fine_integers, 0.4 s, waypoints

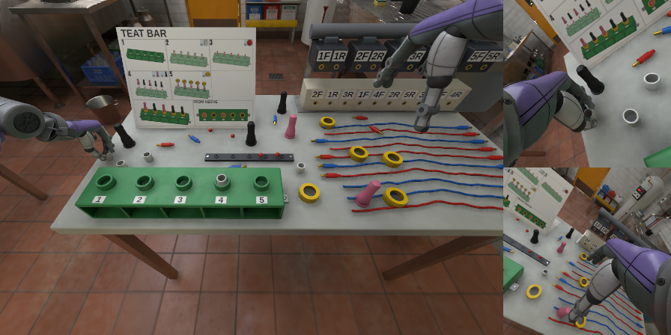R 453 -227 1083, 0 0 -100, 100 0 0, 96, tips 15 -12 123, 23 106 124, 6 106 125, -10 40 66. L 592 435 828, 0 0 -100, -100 1 0, 17, tips 15 -28 125, 24 -59 126, 6 -62 126, -10 -40 66. Base. Head 0 50. Camera 181 0 1244, 64 0 -77, 0 -100 0
45280,-22707,108303,22216,22209,9,9600,1500,-1229,12298,2326,10551,12430,587,10631,12534,-985,4049,6584,59228,43477,82823,22063,-22352,-49,1749,1502,-2800,12514,2431,-5933,12606,631,-6165,12638,-978,-3998,6572,0,0,0,-3,8712

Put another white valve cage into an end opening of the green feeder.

45287,-22695,108306,22215,22209,13,9600,1492,-1200,12307,2262,10562,12425,543,10631,12533,-996,4007,6602,59114,43394,84077,21766,-22635,-58,136,1598,-4033,12173,2331,-5433,12406,631,-5665,12338,-978,-3998,6272,-11,-21,0,-4,8710
